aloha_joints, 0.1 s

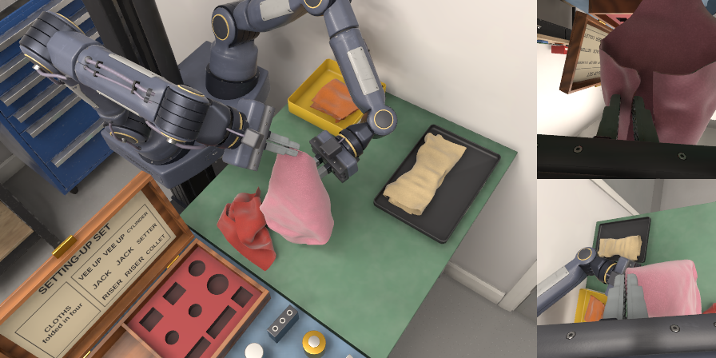R joints -22 11 -20 80 22 63 -12, 534 -155 393, 44 57 -69, 22 -82 -53, 2. L joints -7 58 7 73 57 75 59, 508 -111 203, -30 -94 -17, 95 -31 0, 14. Torso joints 526. Camera 889 -548 1091, -41 38 -83, 78 62 -10
[-0.127, 1.008, 0.125, 1.267, 0.992, 1.304, 1.037, 0.13, -0.378, 0.193, -0.348, 1.394, 0.387, 1.095, -0.218, 0.02, 0.526]

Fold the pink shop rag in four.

[-0.115, 1.024, 0.123, 1.267, 0.987, 1.306, 1.019, 0.12, -0.378, 0.193, -0.348, 1.394, 0.388, 1.095, -0.218, 0.00, 0.526]
